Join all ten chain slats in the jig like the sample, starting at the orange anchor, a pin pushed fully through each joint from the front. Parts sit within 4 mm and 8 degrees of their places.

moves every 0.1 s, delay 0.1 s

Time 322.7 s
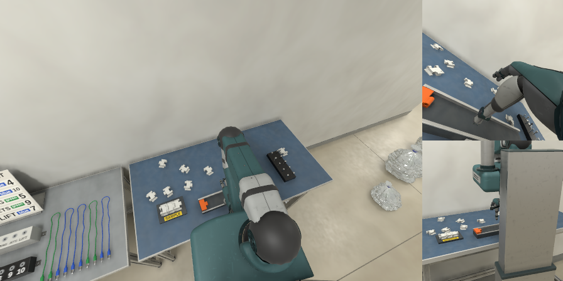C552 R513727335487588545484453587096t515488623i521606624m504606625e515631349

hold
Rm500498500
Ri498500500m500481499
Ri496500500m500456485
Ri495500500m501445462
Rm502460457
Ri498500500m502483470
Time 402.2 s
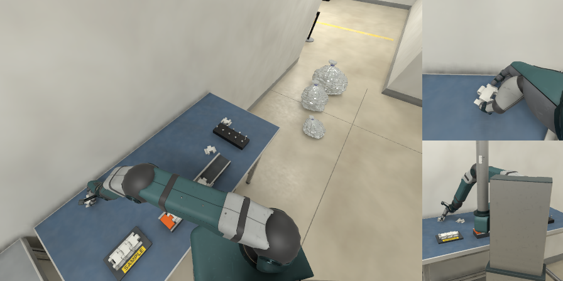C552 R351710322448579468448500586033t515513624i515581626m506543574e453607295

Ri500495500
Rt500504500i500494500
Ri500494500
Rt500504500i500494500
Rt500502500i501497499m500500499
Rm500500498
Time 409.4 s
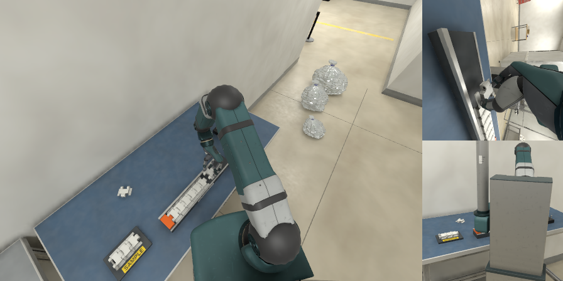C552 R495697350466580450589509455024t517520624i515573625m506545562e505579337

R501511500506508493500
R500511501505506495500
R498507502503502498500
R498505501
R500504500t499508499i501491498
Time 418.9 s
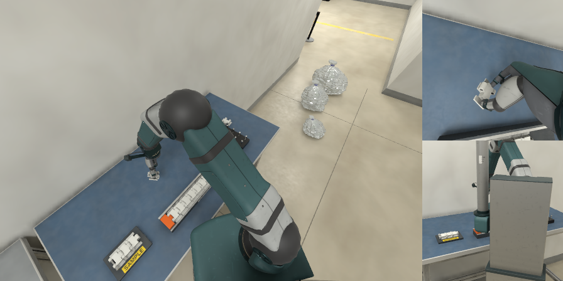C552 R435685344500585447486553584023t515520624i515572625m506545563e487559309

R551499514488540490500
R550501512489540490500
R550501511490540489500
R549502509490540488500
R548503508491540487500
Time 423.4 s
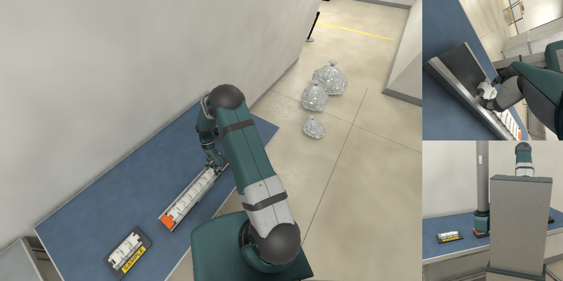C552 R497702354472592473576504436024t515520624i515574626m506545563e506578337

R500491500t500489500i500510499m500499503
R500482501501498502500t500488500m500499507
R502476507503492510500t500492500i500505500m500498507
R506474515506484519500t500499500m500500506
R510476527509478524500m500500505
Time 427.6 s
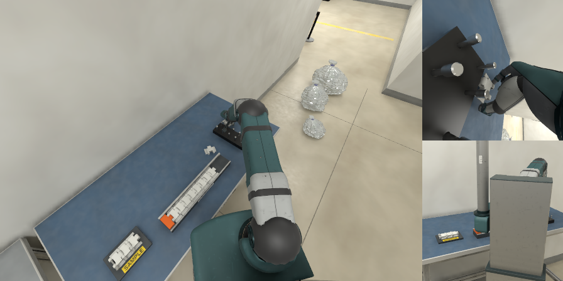C552 R526710450539588527442500582038t515510624i515583626m506544574e529601350

hold
hold
hold
hold
Rt500502500i500497500
Rt501507500i501493500m500500498
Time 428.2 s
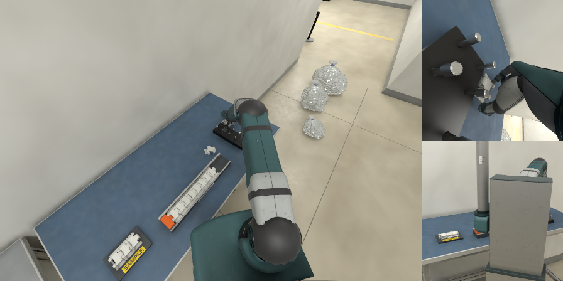C552 R527710450539588527442500582038t515510624i515583626m506544574e529601350

Rt500503500i500497500m500500501
Rt500499500i500501500m500500501
R501494500
R502483501
R507473505500501500500
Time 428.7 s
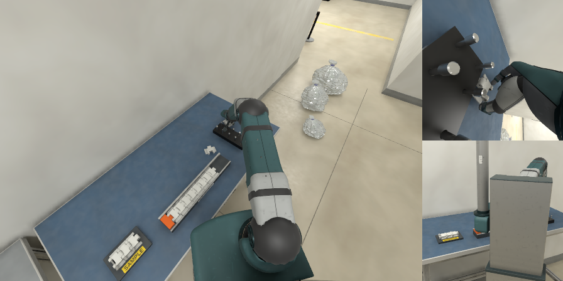C552 R527707450539588527442500582035t515512624i515581626m506544574e529598350

R515467510500502500500
R519467514500503500500
R517473512500503500500
R511482508
R506491504500501500500
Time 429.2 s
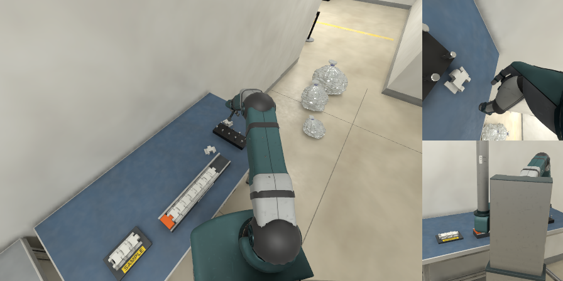C552 R534692455540588526446500584036t515512624i515581626m506544574e532592348

hold
hold
hold
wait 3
R491500495499500501500t500503500i500497500
R482502490498500503500t501507500i501493500m500500498
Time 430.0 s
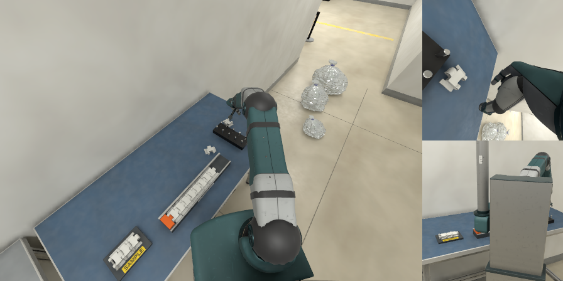C552 R535692455540588526446500584036t515512624i515581626m506544574e532591348

R478512487498500503500t500503500i500497500m500500499
R478522487498500503500t500499500i500501500m500500501
R484526490498500503500m500500501
R492521495i500502500
R497512498
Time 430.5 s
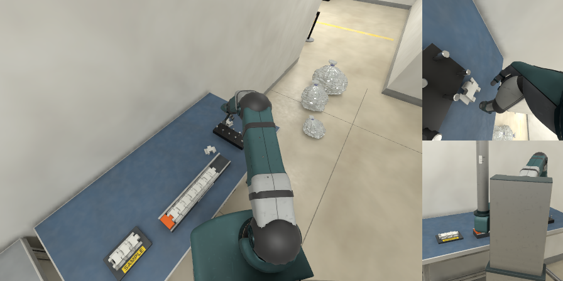C552 R525701449536591522446500584032t515514624i515579626m506544574e528594349

hold
hold
hold
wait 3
R500508500
R499516500
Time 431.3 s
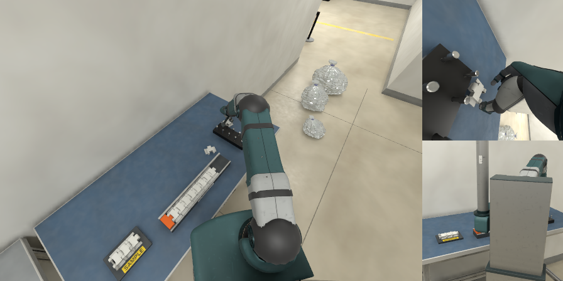C552 R524703449536591523446500584033t515514624i515579626m506544574e528596349

R499518500
R500515500
R500509500
hold
hold
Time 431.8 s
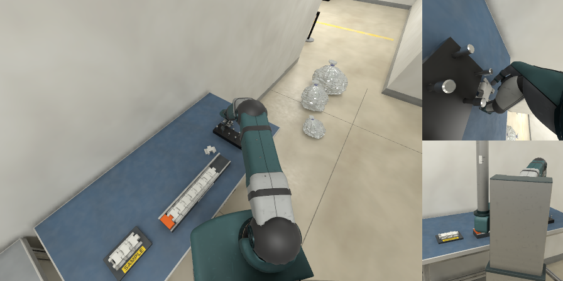C552 R524710449535591522446500584033t515514624i515579626m506544574e528601350

hold
Rt500506500i500495500
hold
Ri500495500
Rt500504500i500494500
Rt500504500i500494500
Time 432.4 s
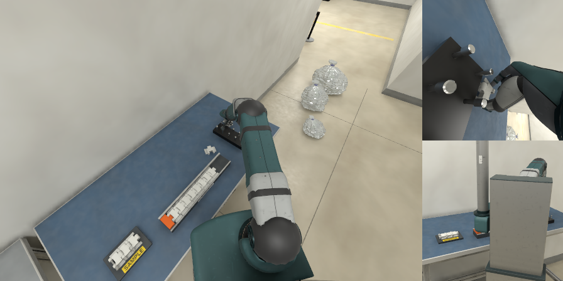C552 R524710449535591523446500584024t515519625i515573626m506544574e528601350

Rt500502499i500497499
R500501500m500500498
R500502500m500500497
R500503500
Rm500500498
hold
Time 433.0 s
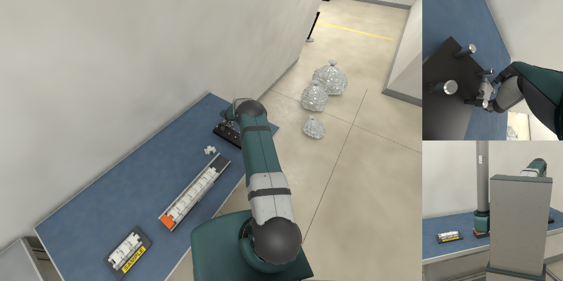C552 R524710449535591523446500584025t515518624i515573625m506544571e528601351

hold
R501494500t501506500i501495500m500500499
R501485499499502501500t501509499i501492499m500500497
R500471497495508506500t501509499
R500461493490515512500t501510499i501491499m500500497
R499456487485522516500m500500497
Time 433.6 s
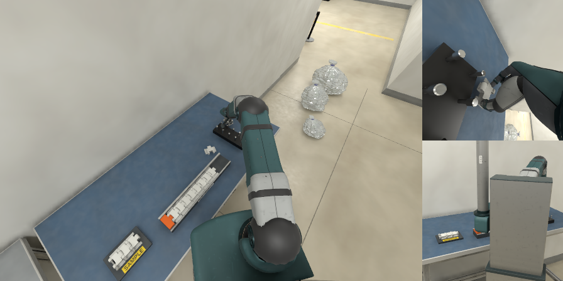C552 R524702448531594516453501588023t515520624i515572625m506544568e528593348

R498458479482528519500t500509499m500500497
R497464472481532519500i501490498m500500497
R496472467481533517500
R496479464480534515500
R495483462480536513500m500501499
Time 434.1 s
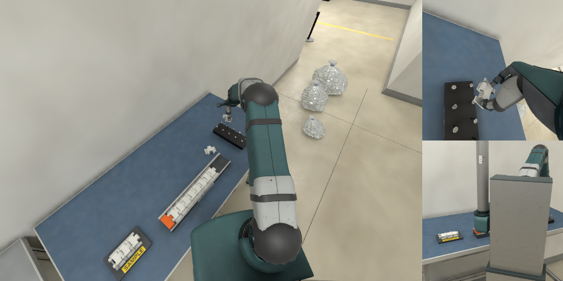C552 R521684433497597477500523597023t515520624i515572625m506544564e529577342

R495487460480537510500
R495491458480537508500
R494494457480537505500
R493497456480537502500
R493499455480537500500
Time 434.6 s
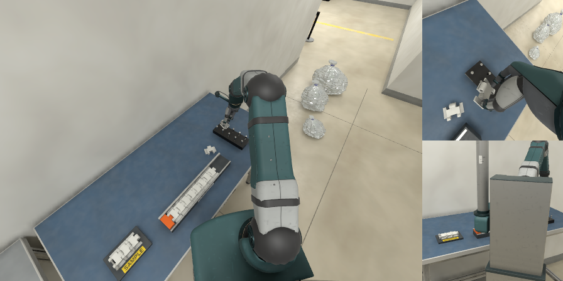C552 R516678411460583460552556565023t515520624i515572625m506545563e529568336

R492502454481537497500
R492504454481536494500
R491506453480536491500
R490510453480535487500
R490513454481534484500
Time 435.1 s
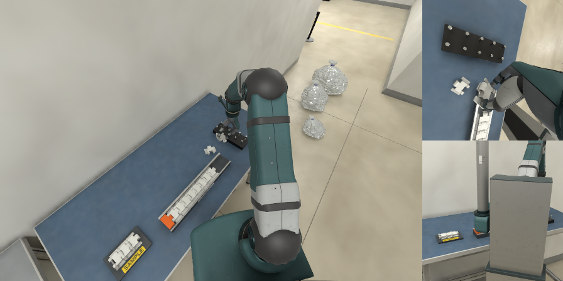C552 R511680387443576468580560498023t515520624i515572625m506545563e525565333

R490517458482532481500
R490521461483530478500
R491524469485525478500
R494525477488520480500
R496522486491514485500
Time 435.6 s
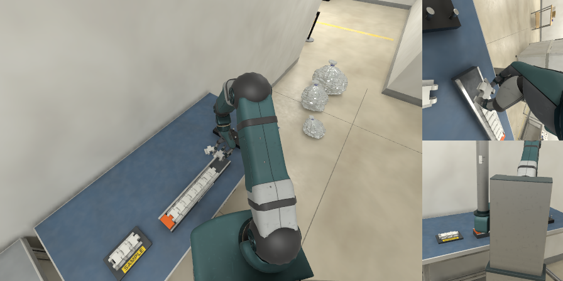C552 R507690367456586473578521441023t515520624i515572625m506545563e517573338

R498517494494509489500
R500510498497505494500
hold
hold
R500500500
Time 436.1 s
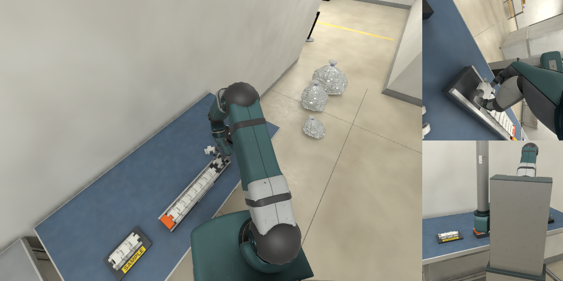C552 R507696365465589471572506431023t515520624i515572625m506545563e515579341

hold
hold
hold
R500507499
R500514499500501499500
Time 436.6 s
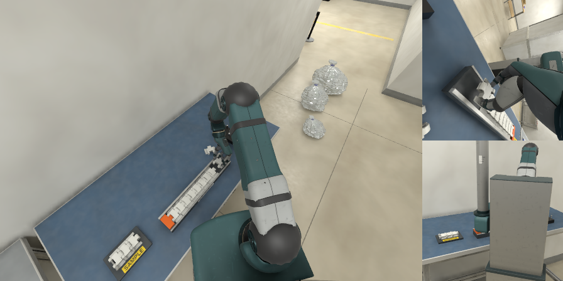C552 R507697365465589471572506431023t515520624i515572625m506545563e515580341

R499513500501501499500
R498507501
R499504500
R500504500
R500503500499500499500
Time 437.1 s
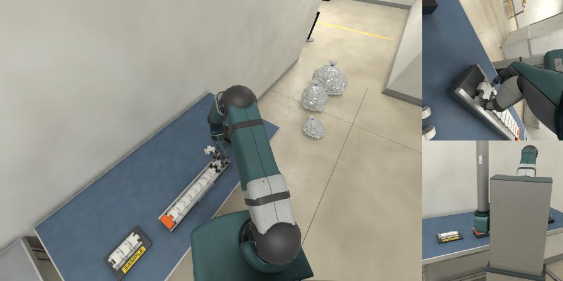C552 R506702365465590472572506431023t515520624i515572625m506545563e515583343

R499502498498500499500
R497501496499500499500
R495500494501500498500
R494500492502500498500
R494500492502500498500
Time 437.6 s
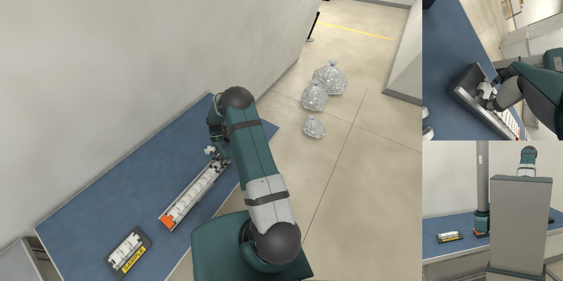C552 R505702363467590472572504430023t515520624i515572625m506545563e512582342

R495500494502500499500
hold
R499500499
hold
hold
hold
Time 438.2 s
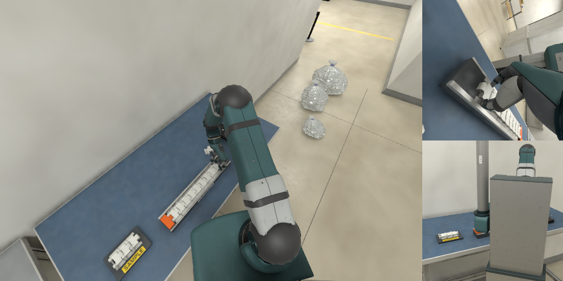C552 R503702361469591474572505431024t515520624i515573625m506545563e511581341

hold
Rt500505499i500496499
Rt501500500i500499500
Rt500498500i500502500
R500498500t500495500i500504500
R500489500t500493500i500506500m500499503
R500480500t500493500m500500506
R500475499t500497500m500500506
R500476499t501500500m500500506
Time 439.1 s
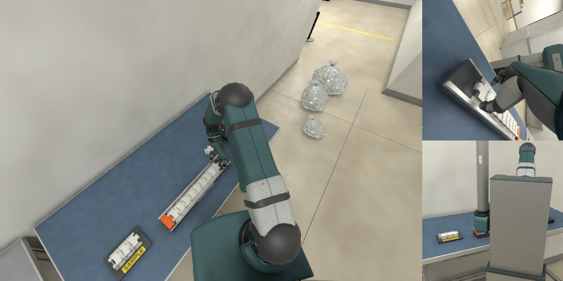C552 R503697361469591474572505431033t515513624i515579625m506544567e512575338

R500485500t500501500m500499505
Rt500501500m500499504
hold
hold
hold
B500500503
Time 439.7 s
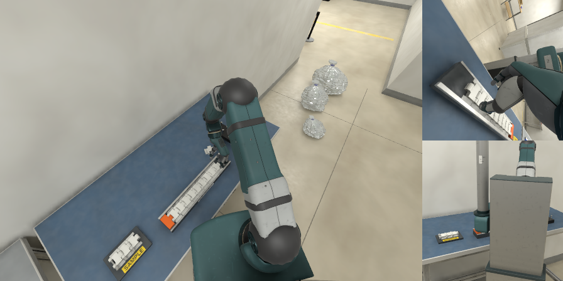C552 R503691361469591474572505431032t515514624i515579625m506543574e512573337

Rm500500501 B500500510
B500500518
B500500525
B500500531
B500500537
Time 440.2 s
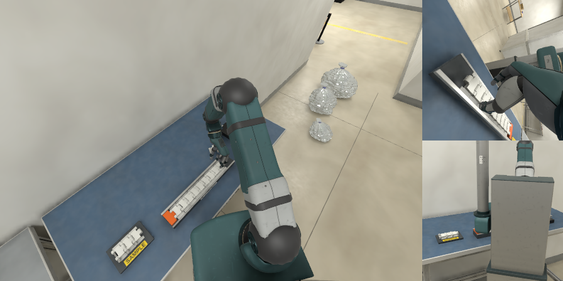C552 R503692361469591474572505431032t515514624i515579625m506543574e513573337

R499500500 B500500544
B500500551
R499499499500500500500 B500500557
B500500561
B500500566
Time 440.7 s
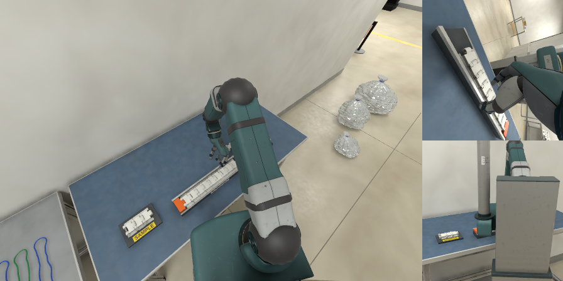C552 R503691360469591474572504431032t515514624i515579625m506543574e512573336

B500500570
B500500574
B500500578
R500500500 B500500582
B500500584
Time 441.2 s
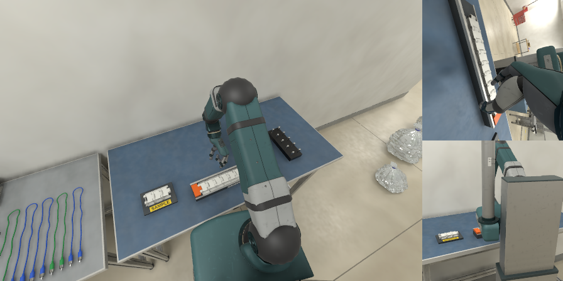C552 R503691360469591473572504431032t515514624i515579625m506543574e512573337

B500500584
R500500500 B500500585
B500500587
B500500587
B500500586
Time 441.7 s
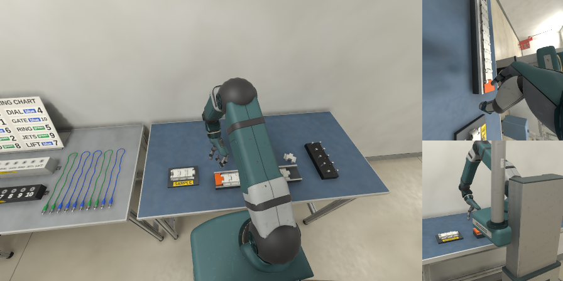C552 R503691361469591473572504431032t515514624i515579625m506543574e512573337

B500500584
B500500583
B500500580
B500500577
B500500573
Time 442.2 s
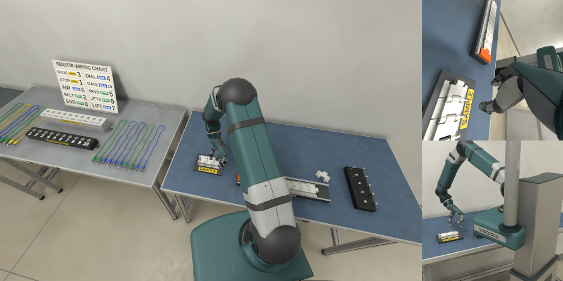C552 R503691361469591474572504431032t515514624i515579625m506543574e512573337

B500500570
B500500565
B500500560
B500500555
R501500500 B500500548
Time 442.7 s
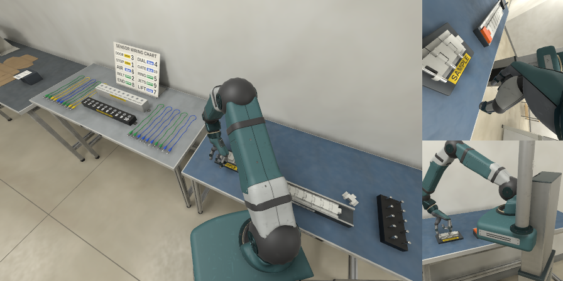C552 R503691361469591474572504431032t515514624i515579625m506543574e512573337

B500500542
B500500536
B500500530
B500500522
R501500500 B500500515
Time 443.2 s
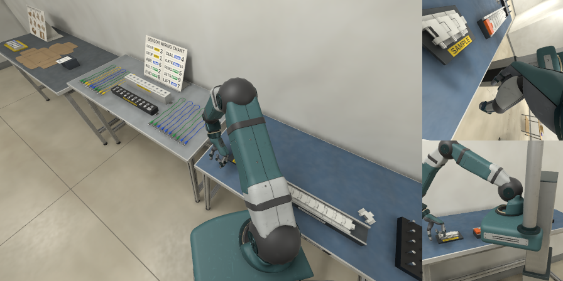C552 R503691361469591474572504431032t515514624i515579625m506543574e512573337

B500500508
R501500501 B498500503
B491500500
B481500499
B470500500
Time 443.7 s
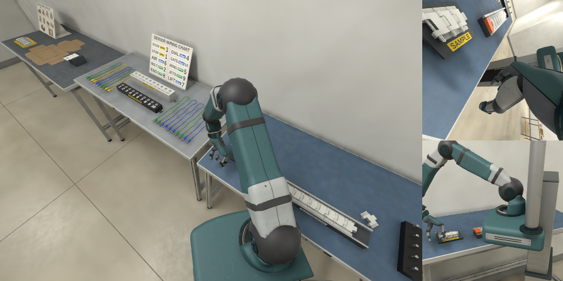C553 R503692360469591473572504431032t515514624i515579625m506543574e513573336

B460500500
B452500500
B445500500
B439500501
B435500501
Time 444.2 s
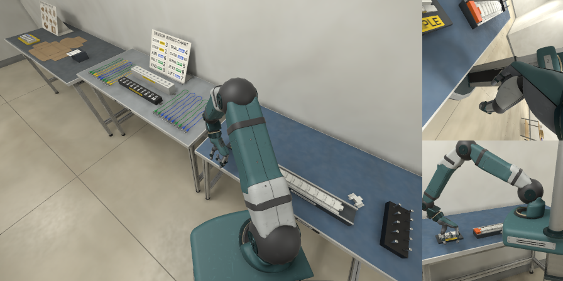C553 R503692361469591473572504431032t515514624i515579625m506543574e512573336

B431500501
B430500501
B430500501
B432500501
B436500501
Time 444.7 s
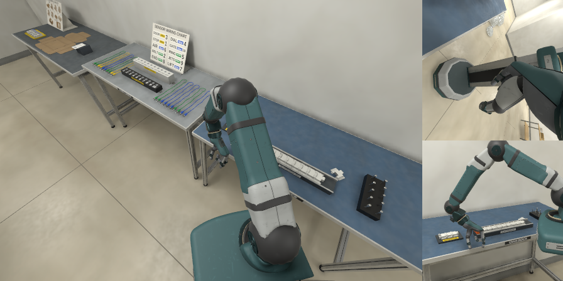C552 R503691361469591474572505431032t515514624i515579625m506543574e512573337

B441500501
B447500501
B455500501
B464500500
B474500500
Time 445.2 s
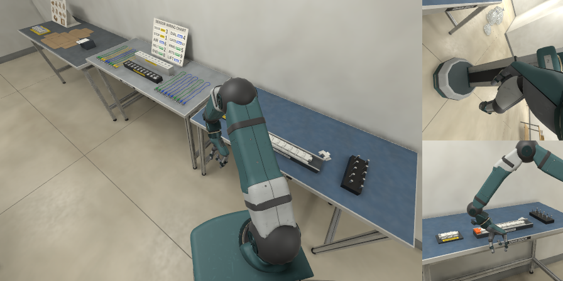C552 R503691361469591474572505431032t515514624i515579625m506543574e512573337

B484500500
B493500499
B499500493
B501500482
B501500468
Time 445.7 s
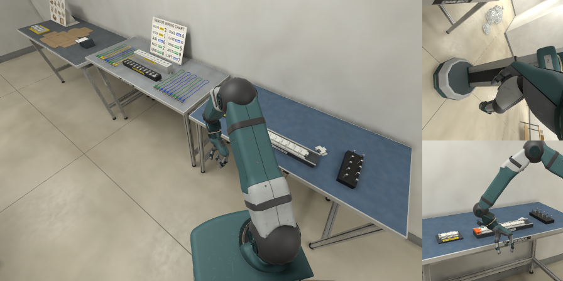C552 R503691361469591474572504431032t515514624i515579625m506543574e513573337

R502500500 B500500457
B500500447
B500500438
R501500500 B500500430
B500500425
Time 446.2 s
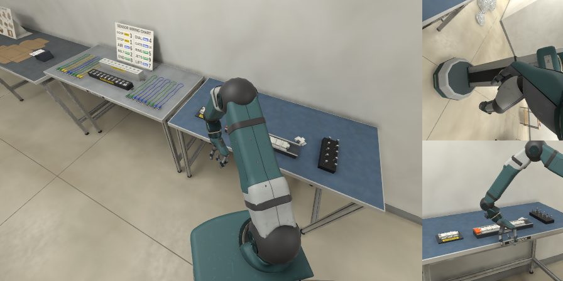C552 R503692361469591474572505431032t515514624i515579625m506543574e513573337

B500500422
B500500421
B500500421
B500500424
B500500429
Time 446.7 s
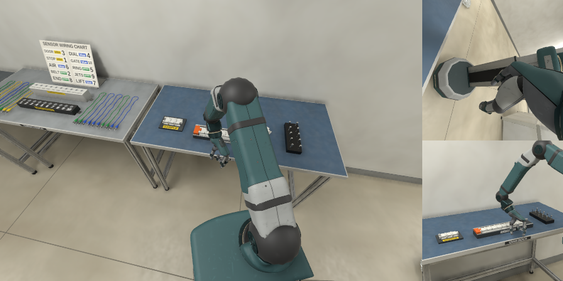C552 R503692361469591474572505431032t515514624i515579625m506543574e510573336

B500500436
B500500444
B500500453
B500500464
B500500477
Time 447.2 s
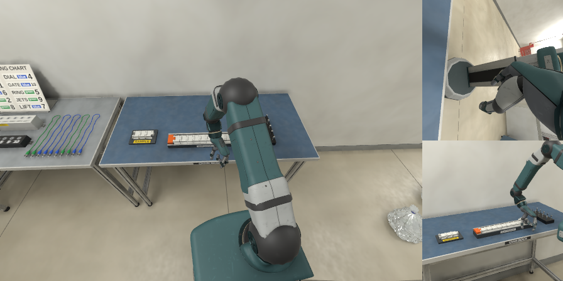C552 R503692361468591474572505431032t515514624i515579625m506543574e513573337

B500500489
R498499499
hold
R499500500
hold
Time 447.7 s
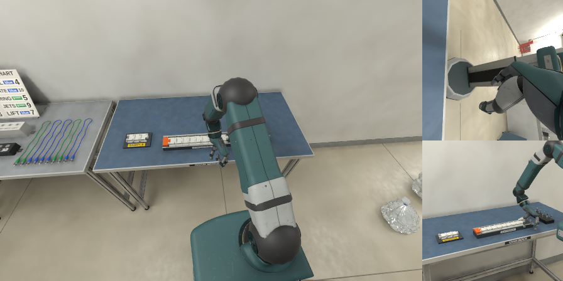C552 R503691361469591474572505431032t515514624i515579625m506543574e512573337

hold
R502495503503494507500t500497500i500504500
R504490508506487515500t500496500
R509487516509481521500t500497500
R513488525512476524500
R515490533515471524500
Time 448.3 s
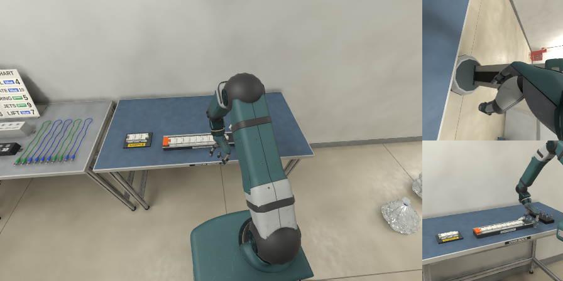C552 R505687366454585474581529449037t515511624i515583625m506543574e519566333

R515492538517469521500
R515493540518467518500
R515495541519466514500
R515497542520464511500
R515498542520464507500
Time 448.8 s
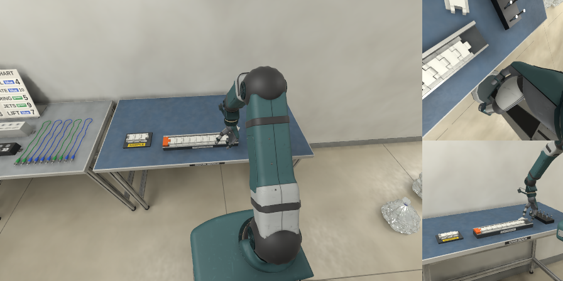C552 R513683386444576467577563513037t515511624i515583625m506543574e528563333

R514499542519463504500
R514500542519463501500
R513502540520463498500
R512504539520464495500
R512505538519464492500
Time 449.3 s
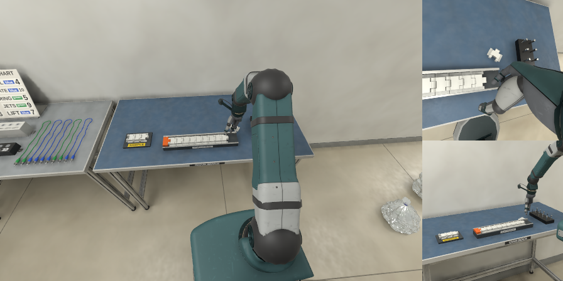C552 R522684407467587463543549576037t515511624i515583625m506543575e531568336

R511507536519464490500
R511510534519464487500
R510513532519465485500
R509516530519467483500
R508520527518469481500
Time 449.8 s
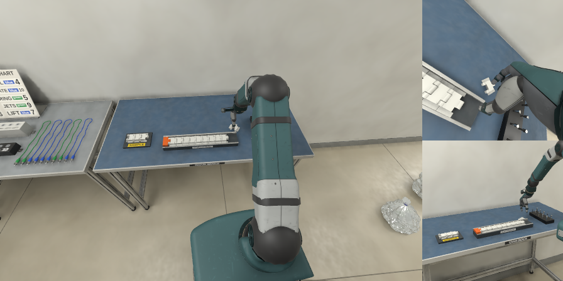C552 R528688425503598482495518598037t515511624i515583625m506543575e532573340

R507525521517471481500
R504527516515475481500
R502525509512482485500
R500521503508488490500
R499512500504494495500
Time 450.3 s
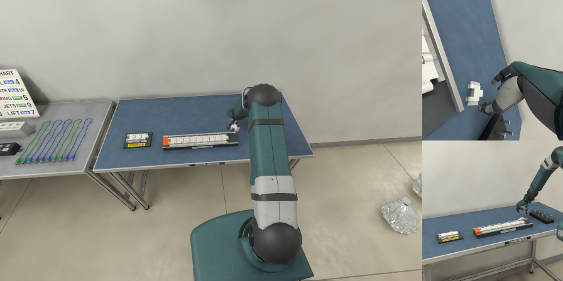C552 R533700437537591520450501587037t515511624i515583625m506543575e532585346

hold
R500501500
R500501500500500500500
hold
hold
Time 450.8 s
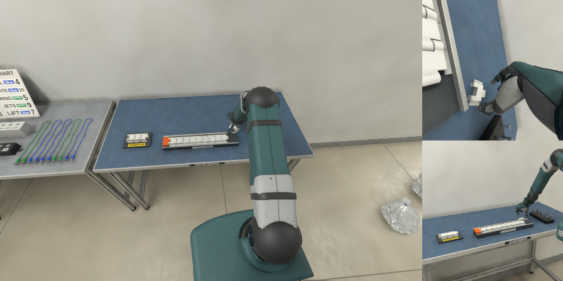C552 R533703437538589524447500585037t515511624i515583625m506543575e532586346

hold
R500509501
R500517502
R499519502
R496514502
R492507504500500501500
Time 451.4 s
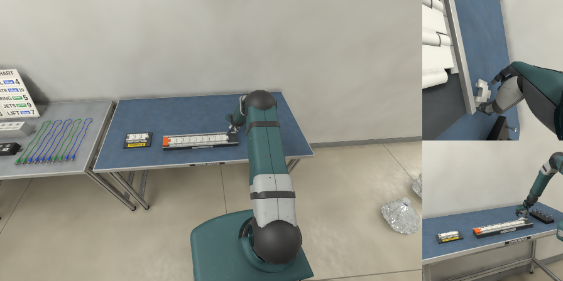C552 R533709438538589523447500585037t515511624i515583625m506543575e531592348

R488502505499500502500
R486500506499500502500
R487500505499500502500
R492500503
hold
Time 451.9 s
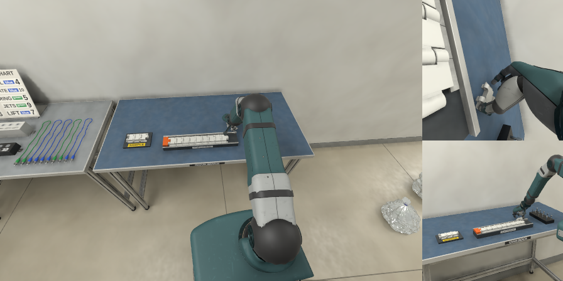C552 R527710440536591522447500585038t515510624i515583625m506543575e529594349

hold
hold
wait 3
R502498499t500503500i500498500
R504497499t501511499i501490499m500500498
R506498499501500499500t501519498i501482498m500500497
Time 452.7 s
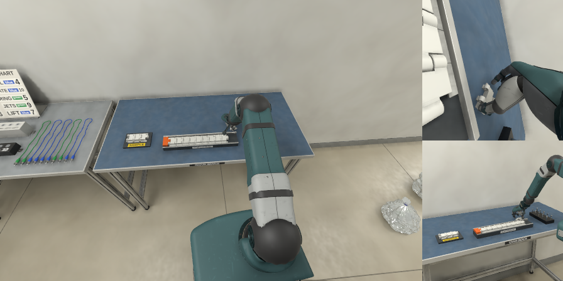C552 R527710440536591522447500585035t515512624i515582625m506543574e529593348

R506499499t501522497i501479497m500500497
R504500499t499494501i499506501m500500502
R502503499t500486501i500513501m500500502
R501504500t500482501i500515501
R500503501t500492500i500508500
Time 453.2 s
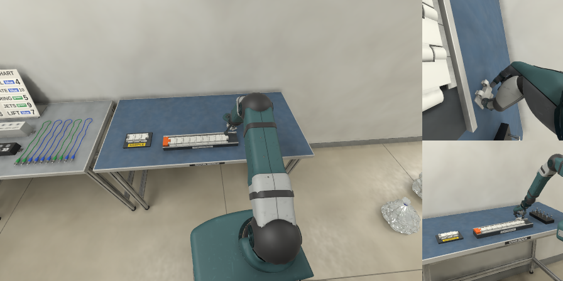C552 R529710440536590523447500585030t515516624i515578625m506543574e530593349

Rt500499500i500501500
Rt500502500i500497500
Rt500503500
hold
Rt500505500i500495500
hold
